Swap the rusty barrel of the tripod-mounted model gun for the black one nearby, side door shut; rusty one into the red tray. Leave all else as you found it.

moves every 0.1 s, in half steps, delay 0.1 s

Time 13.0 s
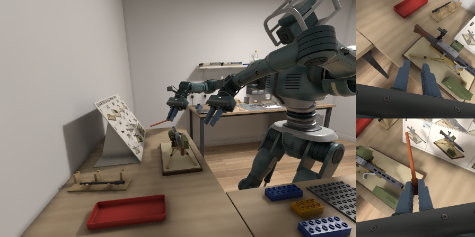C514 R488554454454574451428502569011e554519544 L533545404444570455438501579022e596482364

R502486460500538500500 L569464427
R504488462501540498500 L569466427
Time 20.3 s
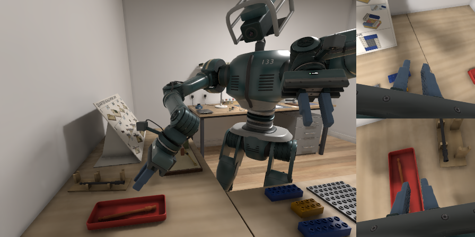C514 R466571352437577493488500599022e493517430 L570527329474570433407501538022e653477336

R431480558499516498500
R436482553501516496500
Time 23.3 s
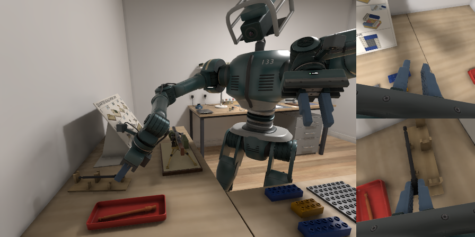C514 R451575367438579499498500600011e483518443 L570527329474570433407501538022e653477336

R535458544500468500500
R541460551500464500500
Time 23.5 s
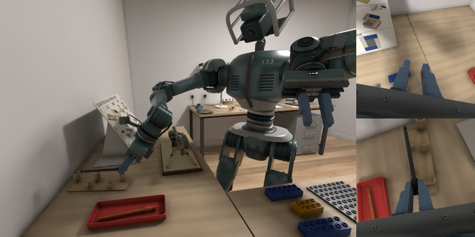C514 R455570371439579493488500599011e478516451 L570527329474570433407501538022e653477336

R543460550502464499500
R543460550502462499500
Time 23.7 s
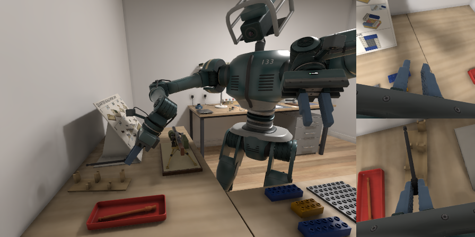C514 R459566377440579484475500597011e474513460 L570527329474570433407501538022e653477336

R545460550500462500500
R545460552500462500500e482474579
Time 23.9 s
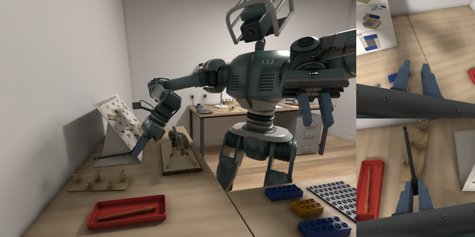C514 R464561382443579476461500592011e472511469 L570527329474570433407501538022e653477336

R545460552502464499500e486472578
R545462552502464499500e492476577
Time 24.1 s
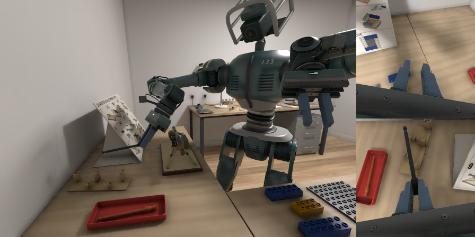C514 R469557388447579468449500586011e470508477 L570527329474570433407501538022e653477336

R545462552500462500500e498478577
R545462550500462500500
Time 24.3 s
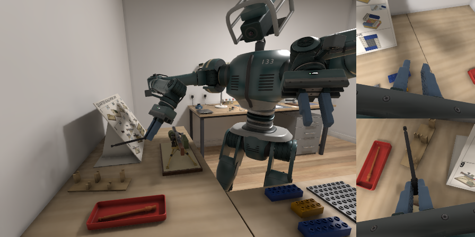C514 R474553394452579461437500578011e470506486 L570527329474570433407501538022e653477336

R542464549500466500500
R533470539502472499500
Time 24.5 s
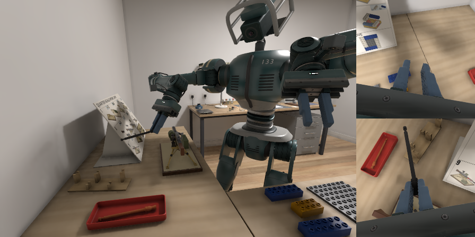C514 R479548399458579455427500569011e471504494 L570527329474570433407501538022e653477336

R524478527502480499500
R512490513500490500500
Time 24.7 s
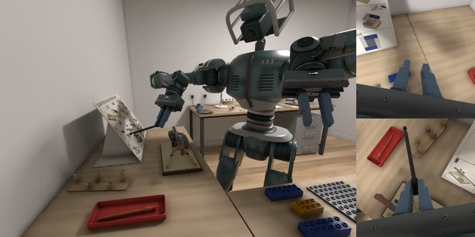C514 R483545403462579452421500561011e472503498 L570527330474570433407501538022e653477336

hold
R500500500
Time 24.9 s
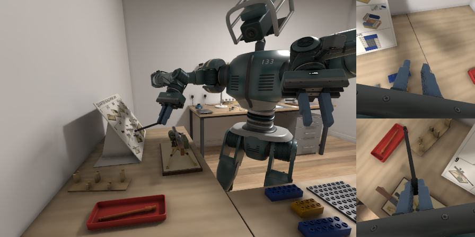C514 R484544404463579450419500559011e472503499 L570527329474570433407501538022e653477336

hold
B499500499
B492497495
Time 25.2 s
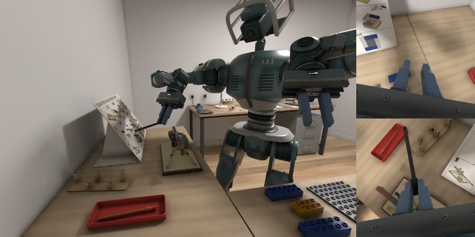C514 R484544405463579450419500559011e472503500 L570527329474570433407501538022e653477336

B479492487
B465486477
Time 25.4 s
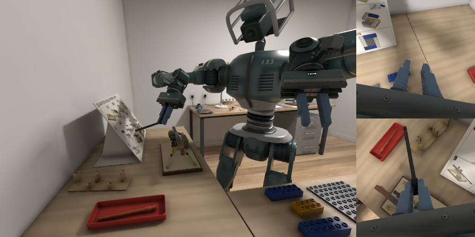C514 R484545409463579452420500561011e474503505 L569527333473570434408501539022e652477339

B454482470
B448480466
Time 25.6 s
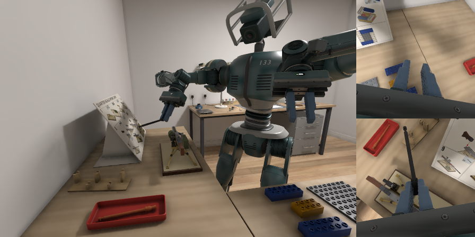C514 R486545425460579453423500564011e480503521 L568527345470570435410501543022e650477346

B447480466
B450481468
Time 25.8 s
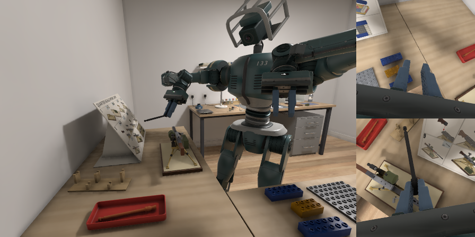C514 R489544443458579455427500568011e488503539 L566527359466570437412501548022e649477355

B458484472
B470488479
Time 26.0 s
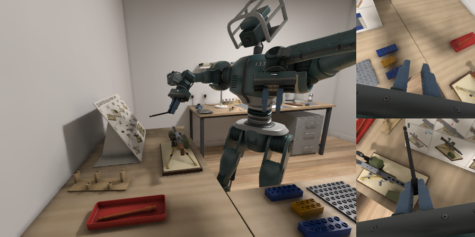C514 R492544458456579457430500571011e496503554 L566527371464570438415501552022e648477363

B484493489
hold
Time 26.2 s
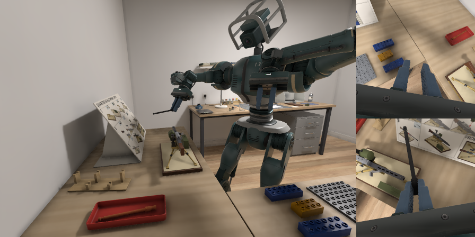C514 R494544465455579457431500573011e499503560 L566526376462570439416501554022e648477367

hold
hold
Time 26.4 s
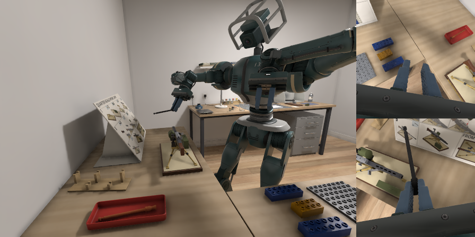C514 R494545464455579458431500573011e499503560 L565527375462570439416501554022e648477367

hold
hold
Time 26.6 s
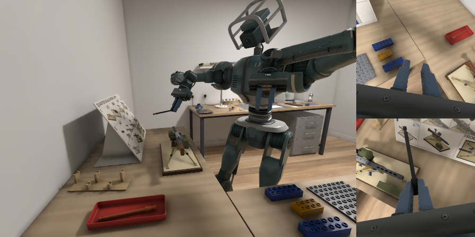C514 R494544464455579458431500573011e499503559 L565527375462570439416501554022e648477366

hold
hold
R498504507500492500500 L483508521500502500500
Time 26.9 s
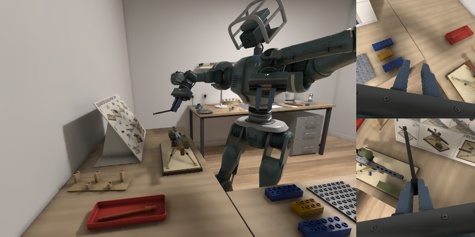C514 R494544464455579458431500573011e499503560 L565527375462570439416501554022e648477366

R495510514500482500500 L466518542498506501500
R492516523500474500500 L449524564498508501500
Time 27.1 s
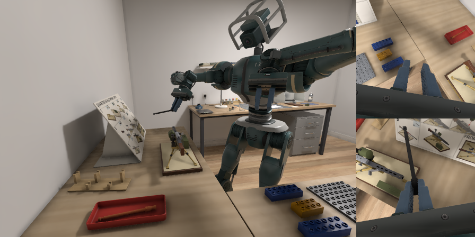C514 R493545465457579456428500570011e500503563 L563528378462570440416501555022e641476367

R491518527500468500500 L438530577499510502500e388486516
R491518529500466500500 L431534583499512502500e379490527
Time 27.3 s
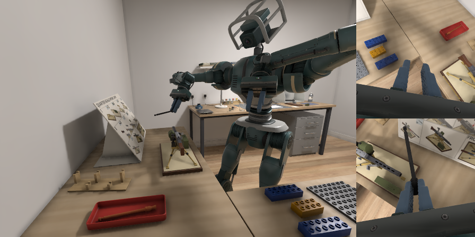C514 R493547467462579452421500562011e504503570 L557531385459569440418501557022e629474368

R492520531500466500500 L431534583499512502500e383500534
R492520531502464499500 L433534582499512502500e390508538
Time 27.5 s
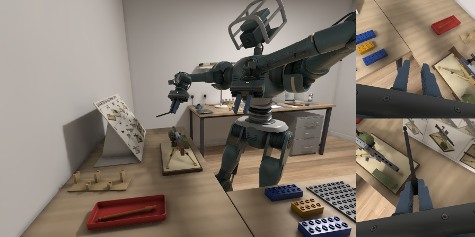C514 R492549471469579447414500551011e508503576 L550535395456568442421501561022e616474372

R493520529502464499500 L433534582499512502500e394514545
R491518529500464500500 L432534585501512502500e400520552
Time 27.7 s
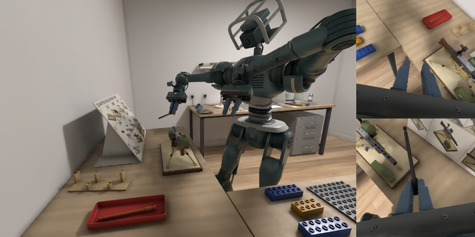C514 R491551474476579444408500539011e511502580 L542539404453567443423501564022e604475377

R492520533500464500500 L432534585501512502500e408524558
R494520533500464500500 L432532585499512502500e415526562
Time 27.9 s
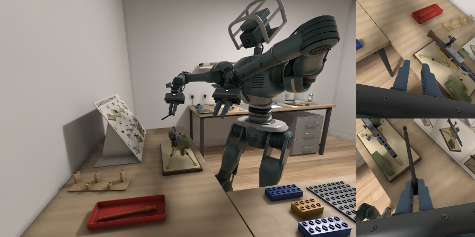C514 R490553477484579441404500526011e514502584 L535542413450567445426500567022e594478383

R494518531501464502500 L433532582499512502500e424530564
R494518531501464502500 L433534582499512502500e432530568
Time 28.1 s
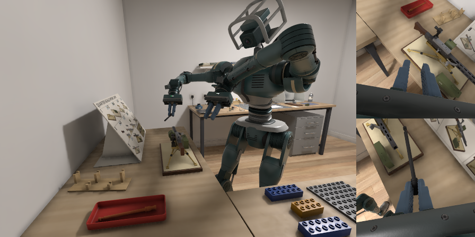C514 R489555481492579439401500513011e516502586 L527546422447566447429500571022e585481390

R494520531500464500500 L431534583499512502500e438530571
R496522524500470500500 L433532582498512501500e445530573
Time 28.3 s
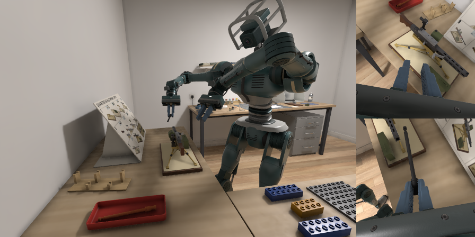C514 R488557484500579439400500500011e517502586 L520550432445566449432500574022e578485399

R497526513500476500500 L438530577499512502500
R499530498500486500500 L451526563501510502500
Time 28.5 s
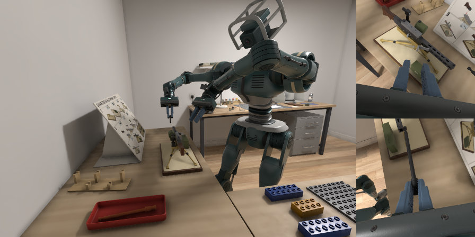C514 R488560487506579439400500490011e517502586 L513553441442565451435501576022e573488406

R501532487 L465518545501508502500
R501520489 L479508522
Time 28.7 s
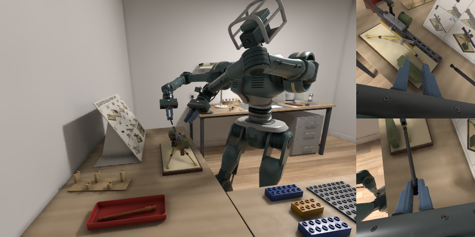C514 R488563486509579439401500486011e515503584 L508556447440565453438500578022e570490411

R501506498501500502500
L500500500500500500500
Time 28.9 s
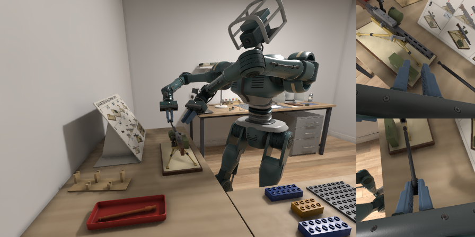C514 R488565485509579439401500486011e515503584 L506557449439564453439500579022e570491412

L502500499
hold
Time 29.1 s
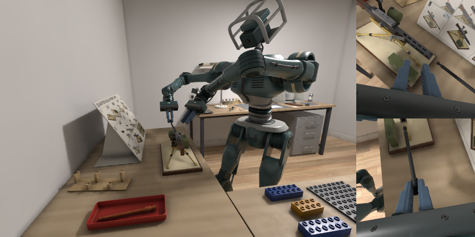C514 R488565485508579439401499486011e515503584 L506557449439564453439500579022e570491412

hold
R499500498 L499500498
L499500496
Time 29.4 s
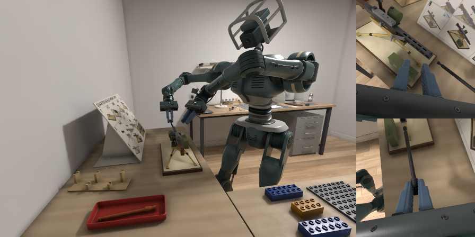C514 R488565485508579439401499486011e515503584 L506557449439564453439500579022e570491412

R499500498
hold
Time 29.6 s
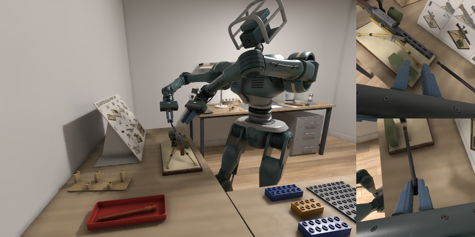C514 R488565485508579439401499486011e515503584 L506557449440564453439500579022e570491412

hold
hold
R500500492 L502502479501500498500
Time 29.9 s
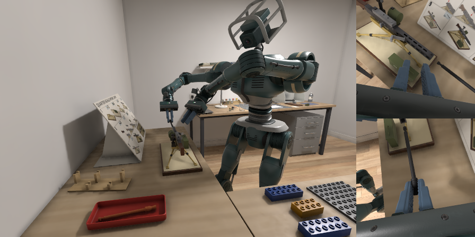C514 R488565485508579439401499486011e515503584 L506557449439564453439500579022e570491412

R502500483 L505504457503502495500
R500498485 L505506436505502495500
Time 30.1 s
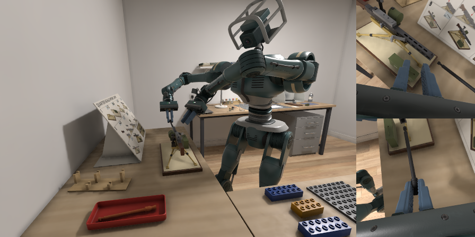C514 R488565484508579439401500486011e514504583 L507557446440565454439500579022e572490408

L507508428505502495500
R500500500 L503510435505502495500
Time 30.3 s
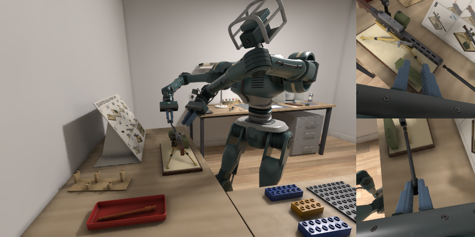C514 R488565482508579439401499486011e513504582 L507558438441567455440500580022e575490401

L498512449e522494467
L492516465501500498500
